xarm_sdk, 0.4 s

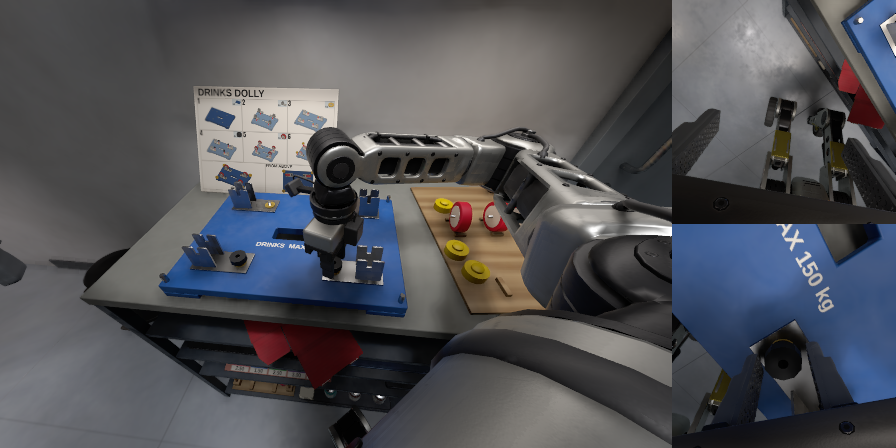R 333 -193 924, 0 0 -100, 52 -85 0, 40. L 359 179 1109, 0 0 -100, 0 -100 0, 110. Base. Head -34 42. Camera 109 -47 1260, 62 -42 -67, -56 -83 0
right.set_servo_cartesian([332.9, -193.4, 924.1, -180.0, 0.0, 31.2])
right.set_gripper_position(310)
left.set_servo_cartesian([358.7, 179.0, 1108.8, 180.0, -0.1, 0.0])
left.set_gripper_position(850)
base.move(0.0, 0.0, 0.0)
head.move(-34.0, 41.9)

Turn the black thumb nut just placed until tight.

right.set_servo_cartesian([332.7, -193.4, 923.5, -179.9, 0.0, 83.2])
left.set_servo_cartesian([358.7, 179.1, 1108.3, 180.0, 0.0, 0.0])
